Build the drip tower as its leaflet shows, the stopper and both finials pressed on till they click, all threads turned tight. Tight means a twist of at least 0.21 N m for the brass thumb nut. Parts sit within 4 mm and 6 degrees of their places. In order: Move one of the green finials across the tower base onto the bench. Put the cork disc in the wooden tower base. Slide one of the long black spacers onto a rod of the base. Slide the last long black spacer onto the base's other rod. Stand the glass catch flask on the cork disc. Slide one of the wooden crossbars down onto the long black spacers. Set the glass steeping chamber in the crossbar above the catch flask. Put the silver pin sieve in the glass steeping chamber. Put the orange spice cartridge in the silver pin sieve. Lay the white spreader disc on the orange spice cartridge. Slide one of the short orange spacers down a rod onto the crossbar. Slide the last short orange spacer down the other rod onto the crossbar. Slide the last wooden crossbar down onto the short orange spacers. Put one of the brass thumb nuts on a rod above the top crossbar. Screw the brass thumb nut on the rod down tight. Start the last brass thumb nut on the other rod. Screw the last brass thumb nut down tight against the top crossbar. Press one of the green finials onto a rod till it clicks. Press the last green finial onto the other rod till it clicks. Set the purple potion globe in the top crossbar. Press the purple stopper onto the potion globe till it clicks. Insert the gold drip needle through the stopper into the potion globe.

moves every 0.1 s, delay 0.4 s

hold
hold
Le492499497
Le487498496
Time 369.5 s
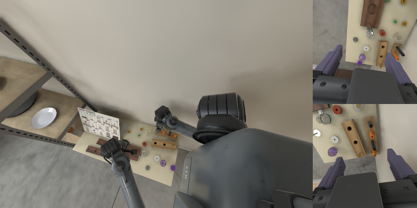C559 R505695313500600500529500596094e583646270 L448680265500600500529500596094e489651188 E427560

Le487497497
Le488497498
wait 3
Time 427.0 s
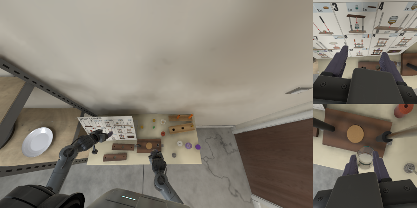C566 R493727246485594532590499544034e549645164 L406704278507591542598500482071e393626174 E511566

R500509502
hold
hold
R500500500
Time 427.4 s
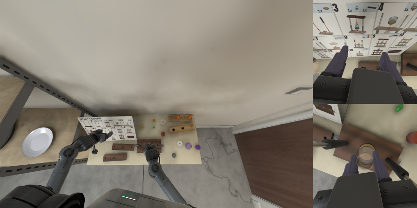C566 R484728257481594529584500555034e545647173 L406704279507591542598500482071e393626174 E511566

R500501500
R501507500499500500500
R501511500
R501508500
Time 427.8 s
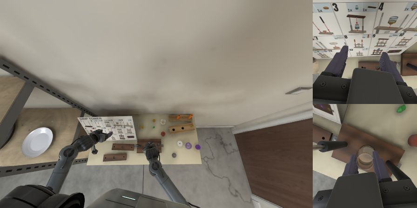C566 R484730257481594529583500556034e544647174 L406704279507591542598500482071e393626174 E511566

hold
hold
R500501499500500500515 L503506496498494496505
L505512492495487493500
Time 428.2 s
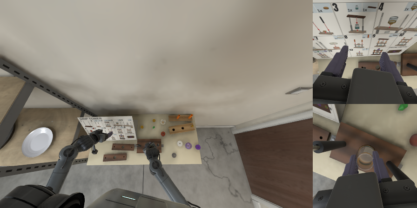C566 R484734257481594528583500556034e543647175 L406704279507591542598500482071e393626174 E511566

L506514491494484493500
L506514491494484493500
L507514490494484493500
R500500501 L507514490494484494500
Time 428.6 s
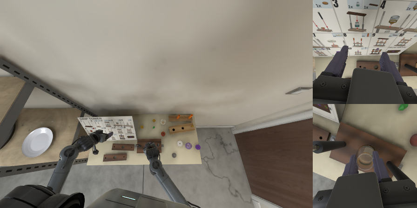C566 R484734257480594529583500556034e543647175 L407707277508592539599495491071e395628174 E511566

L507514491494484494500
R500498500 L506515491494484494500
R500487500 L506515491494484494500
R500476498 L506514491494484494500
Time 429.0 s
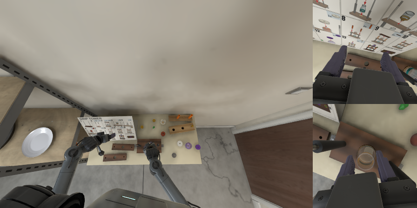C566 R484734257481594528583500556049e543647175 L409712273509594534598486514076e401631174 E511566

R503473488 L506514491493483495500
R508477476 L506514491493483496500
R521484467 L507514490494484496500
R534490468 L507514490494484496500
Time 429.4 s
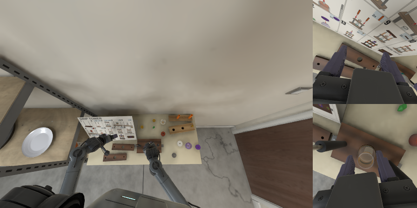C566 R484730257480594528583500556049e544647174 L412718269510596527590479539076e408635174 E511566

R546494482 L507514491494483496500
R551495501500500500500 L507514491494483496500
R550497518 L507513491494484496500
R546500529 L506513490493483497500
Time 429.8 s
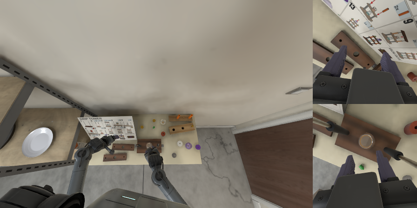C566 R491721246480594528583500556049e552645165 L415725265511597521576478562076e416638175 E511566

R542501537 L506513491493483498500
R538502540 L506514490493483498500
R536503541 L507513490494483498500
R535503542 L506513490493483498500
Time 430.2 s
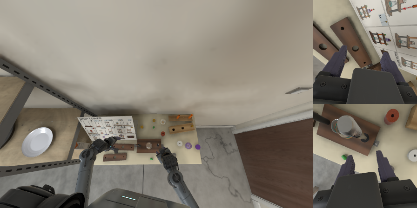C566 R512719249480594528583500556049e561642156 L418731261513598514556481581076e424640176 E511566

R536503543 L506514491493483499500
R536504542 L506514493494484499500
R538503538 L505515494494484499500
R539502534 L504514495494486499500
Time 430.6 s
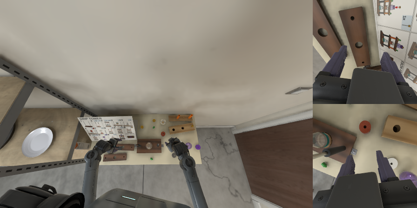C566 R531720269480594528583500556049e555646167 L421737256513599506529490595076e433642178 E511566

R534501525 L502508498496492500500
R525500516
R513500506
hold
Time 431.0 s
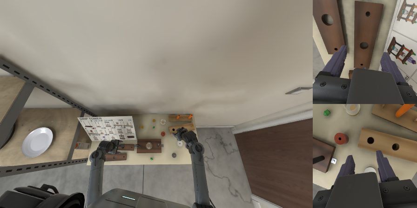C566 R547722286480594528583501556049e554649184 L424744253514599500505499600076e438643182 E511566

hold
hold
L501509501500499500500
L503518501
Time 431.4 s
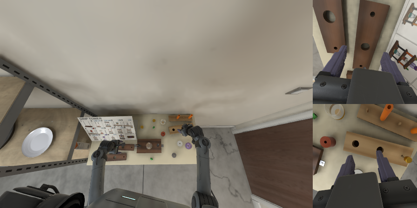C566 R554722290480594528583501556049e555650190 L424744253514599499503500600076e438643182 E511566

L504522501
L503522500501500500500
L503517500
L502511500
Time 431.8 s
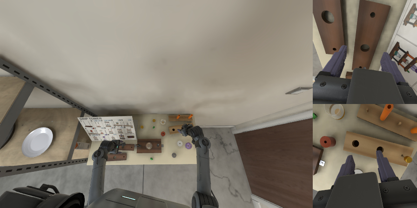C566 R554722290480594528583500556049e555650190 L424747253514599499502500600076e437644182 E511566

L501506500
hold
hold
L500500500500500500460
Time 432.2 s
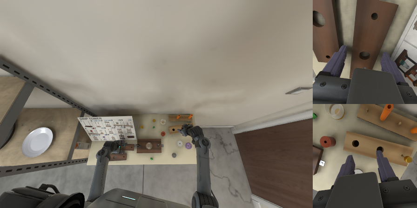C566 R554722290480594528583500556049e555650190 L425755253514599500502500600076e435645186 E511566

L500500500500500500460
L500500500500500500460
hold
L500500500500500500460
L500500500500500500460
L500500500500500500490
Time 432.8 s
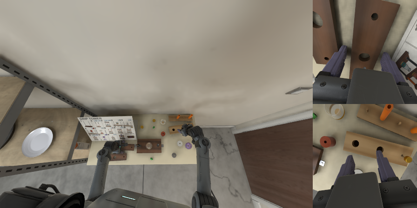C566 R554722290480594528583500556049e555650190 L425756253514599500502499600076e434645187 E511566

L500500500500500500490
L500500500500500500490
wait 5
R500498500 L500497500e497497500
R500491500e496490501 L500491500e497491500
R500483500e496483501 L500483500e499483500
R499478500e498479500 L500477500e501479499
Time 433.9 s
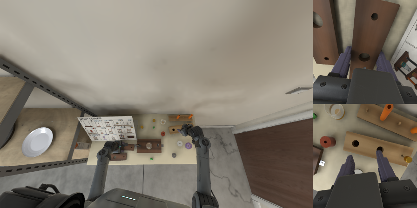C566 R554722290480594528583500556049e555650190 L425756253514599500502499600056e434645187 E511566

R500477500e500479500 L500477500e501478499
R500481500e501480501 L500481500e500480501
R500488500e501484501 L500487501e499485502
R500495500e501493501
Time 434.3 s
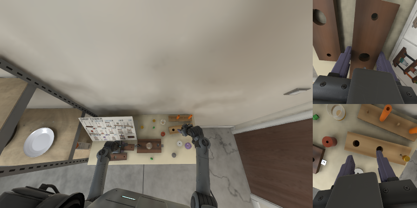C566 R557723293481594528584501555049e555651192 L428757258514599500504499600056e435646191 E511566

R500499500
hold
hold
hold
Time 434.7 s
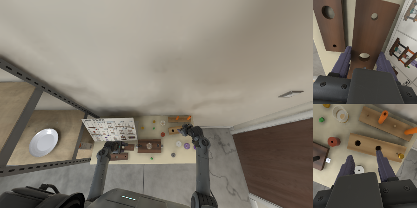C567 R553729293480594528583500556049e553656193 L424763256514599500502499600056e433652190 E511566

L502487496
L505473492
L512464484500499500500
L518460479e518483465
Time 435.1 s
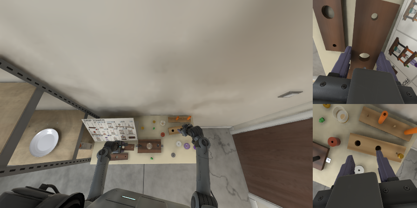C566 R551724293481594528583500556049e551652193 L423759258514599500503499600056e431647191 E511566

L524459476e506480463
L527460477e492478463
L531461479e485477467
L534462482499499499500e489478471
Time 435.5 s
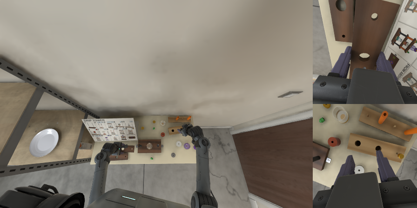C566 R551724293481594528583500556049e551652193 L426747253514599500502499600056e435644182 E511566

L537462487e493480476
L538463493e488484482
L538463499500500500500e476491492
L539464504
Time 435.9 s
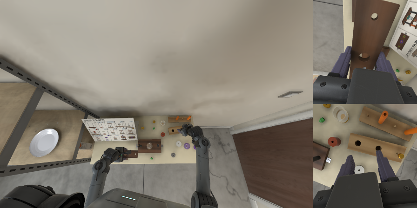C566 R551724293481594528583500556049e551652193 L440727242514599500501500600056e432632163 E511566

L540466511500499500500
L539467517
L538471523
L537476527
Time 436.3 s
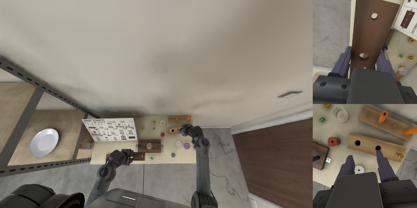C566 R551724293481594528583500556049e551652193 L457711241513599500501500600056e421628160 E511566

L534485531
L528494531500499499500
L518505521
L507513509
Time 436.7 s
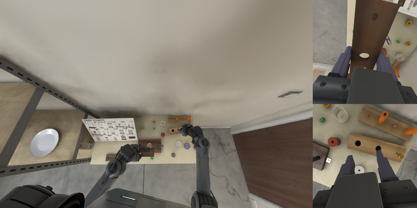C566 R551724293481594528583500556049e551652193 L471699249513599500500500600056e412636173 E511566

L501511502
hold
hold
hold
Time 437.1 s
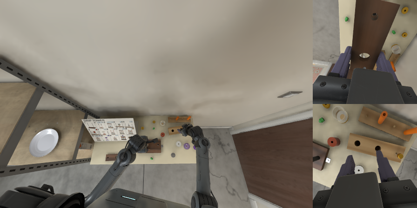C566 R551724293481594528583500556049e551652193 L482699260514599500499500600056e420645186 E511566

L500504500
L500508500
L500508500
L500506500
L500504500
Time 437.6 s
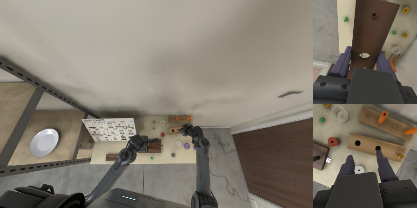C566 R551724293481594528583500556049e551652193 L482700260514599500499500600056e421645186 E511566

hold
hold
hold
L500508500
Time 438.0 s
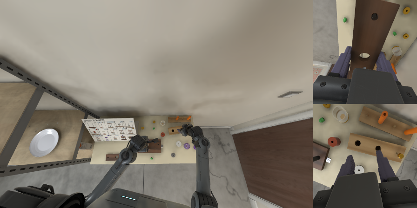C566 R551724293481594528583500556049e551652193 L482704260514599500499500600056e421645187 E511566

L500518500
L500523500
L500525500500500500500
L500526500
